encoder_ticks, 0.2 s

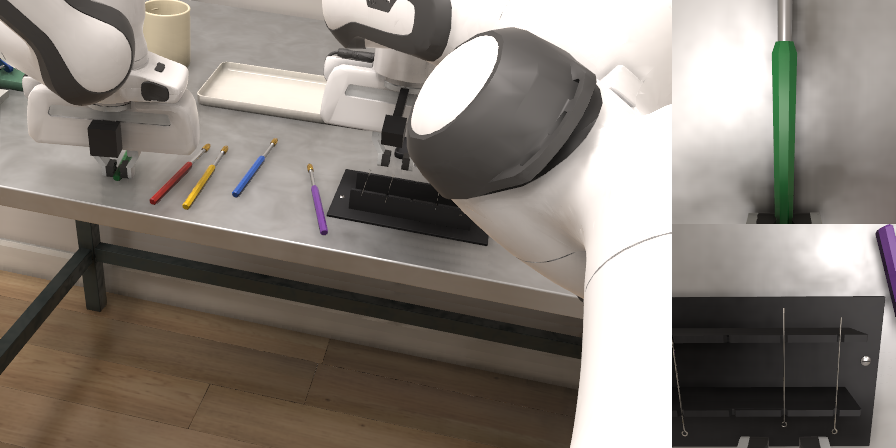R joints 5 72 38 38 -34 84 -157, 791 -103 52, -13 -1 -99, -8 100 0, 16. L joints -4 35 17 108 -17 38 39, 684 227 14, 2 1 -100, 27 -96 -1, 8. Camera -57 -245 516, 81 20 -56, 29 -95 8
2108,2868,2477,2480,1665,3007,260,16,2007,2446,2236,3274,1859,2486,2491,8

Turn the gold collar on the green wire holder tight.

2108,2868,2477,2481,1665,3007,260,16,2007,2446,2236,3275,1858,2485,2491,22
